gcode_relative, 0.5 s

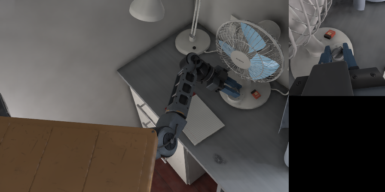R 866 -486 59, -16 -83 -53, -98 19 0, 31. Camera 145 -376 1092, 53 21 -82, 16 -98 -15

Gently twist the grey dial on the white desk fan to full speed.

G91 G1 X0.1 Y0.0 Z0.0 A0.0 B0.0 C0.0 S45.7
